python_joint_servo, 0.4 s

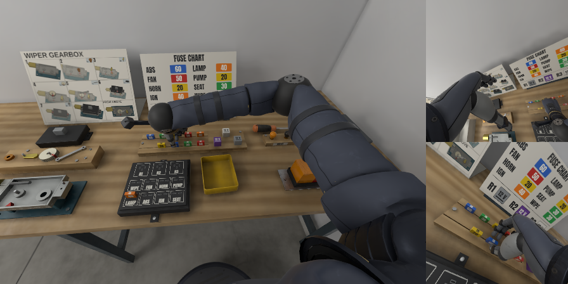R joints 90 20 -99 97 52 -85 98, 578 -36 51, 0 0 -100, 96 -27 0, 17, tips 15 31 124, 24 63 125, 7 62 125, -10 40 66, -22 39 60. L joints 135 7 -87 43 93 -98 37, 587 60 523, 0 0 -100, -100 0 0, 96, tips 15 12 123, 21 -106 124, 4 -106 125, -13 -107 122, -28 -104 102. Torso joints 655. Base. Head -20 47. Camera 125 -27 506, 64 -23 -73, -34 -94 0
right.servo_j([1.577, 0.344, -1.728, 1.699, 0.905, -1.482, 1.711])
right.gripper.move(0.017)
right.move_thumb(0.015, 0.031, 0.124)
right.move_index(0.024, 0.063, 0.125)
right.move_middle(0.007, 0.062, 0.125)
right.move_ring(-0.010, 0.040, 0.066)
right.move_little(-0.022, 0.039, 0.060)
left.servo_j([2.353, 0.115, -1.526, 0.753, 1.620, -1.711, 0.645])
left.gripper.move(0.096)
left.move_thumb(0.015, 0.012, 0.123)
left.move_index(0.021, -0.106, 0.124)
left.move_middle(0.004, -0.106, 0.125)
left.move_ring(-0.013, -0.107, 0.122)
left.move_little(-0.028, -0.104, 0.102)
torso.move(0.655)
base.move(0.000, 0.000, 0.000)
head.move(-0.350, 0.821)

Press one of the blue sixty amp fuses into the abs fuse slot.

right.servo_j([1.556, 0.343, -1.738, 1.694, 0.883, -1.469, 1.720])
right.gripper.move(0.004)
right.move_thumb(0.015, 0.037, 0.124)
right.move_index(0.024, 0.056, 0.125)
right.move_middle(0.007, 0.054, 0.125)
right.move_little(-0.022, 0.039, 0.059)
left.servo_j([2.353, 0.115, -1.526, 0.754, 1.620, -1.711, 0.646])
